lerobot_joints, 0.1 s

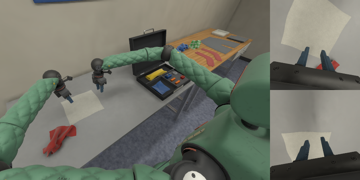R joints 95 11 -96 82 -82 80 -29, 819 170 128, -1 11 -99, -99 -16 -1, 35. L joints 100 55 -103 90 -78 81 -46, 850 386 128, 0 -14 -99, -98 -17 3, 35. Torso joints 598. Base. Camera 144 409 772, 54 -48 -69, -64 -77 4
{"right_j1.pos": 95.5, "right_j2.pos": 11.4, "right_j3.pos": -95.9, "right_j4.pos": 82.1, "right_j5.pos": -81.8, "right_j6.pos": 80.1, "right_j7.pos": -29.4, "right_grip.pos": 32, "left_j1.pos": 100.1, "left_j2.pos": 54.7, "left_j3.pos": -102.6, "left_j4.pos": 90.3, "left_j5.pos": -78.1, "left_j6.pos": 81.1, "left_j7.pos": -46.1, "left_grip.pos": 32, "t1.pos": 597.8, "forward.pos": 0.0, "left.pos": 0.0, "turn_left.pos": 0.0}

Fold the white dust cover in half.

{"right_j1.pos": 94.5, "right_j2.pos": 7.5, "right_j3.pos": -95.5, "right_j4.pos": 74.7, "right_j5.pos": -81.4, "right_j6.pos": 79.3, "right_j7.pos": -26.1, "right_grip.pos": 32, "left_j1.pos": 99.0, "left_j2.pos": 55.4, "left_j3.pos": -101.8, "left_j4.pos": 86.6, "left_j5.pos": -78.3, "left_j6.pos": 81.6, "left_j7.pos": -57.4, "left_grip.pos": 32, "t1.pos": 597.8, "forward.pos": 0.0, "left.pos": 0.0, "turn_left.pos": 0.0}
